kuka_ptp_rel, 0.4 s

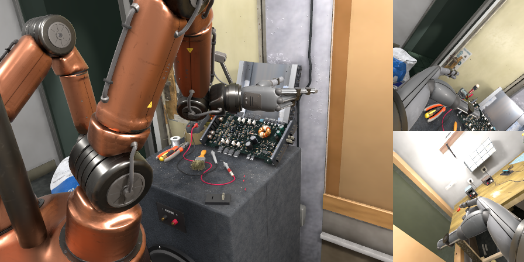R joints 32 6 20 147 61 -99 63, 324 -453 365, 72 -69 3, -69 -72 -5, 61, tips 13 -11 103, 13 89 104, 5 37 63, -9 33 56. L joints -29 54 -19 134 11 -92 91, 518 33 226, 73 -68 7, -68 -73 4, 81, tips 13 11 103, 20 -89 104, 5 -89 105, -8 -34 56. Torso joints 36. Camera -396 -509 579, 85 34 -39, 33 -94 -10

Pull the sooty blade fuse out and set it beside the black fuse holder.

R: PTP_REL {A1 0.99, A2 -0.83, A3 1.17, A4 -0.07, A5 0.17, A6 0.51, A7 -0.75}
R: GRIP(60.4)
L: PTP_REL {A1 -0.25, A2 -0.82, A3 -0.04, A4 0.29, A5 0.02, A6 0.52, A7 -0.25}
SET_torso({t1 -22.2})
